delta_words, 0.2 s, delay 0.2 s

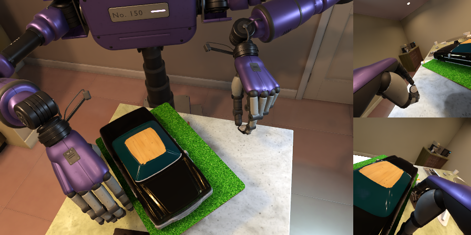R -291 828 450, 14 98 11, 56 1 -83, 168, tips 27 -19 216, 37 183 218, 7 183 219, -22 184 213, -49 181 180. L 167 812 662, -16 89 -42, -35 34 87, 19, tips 26 -54 217, 26 -120 219, 11 -78 116, -18 -72 103, -38 -71 93. Camera 971, -7 75 66, 100 9 0

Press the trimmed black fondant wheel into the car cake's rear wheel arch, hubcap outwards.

R right 0 tipaway 0t500500501i500500500m500500500r500500500l500500500 L left 2 up 3 tipnear 1 cw 3 tipright 1 close 16t501495499i501504499m500501501r500499500l501500500
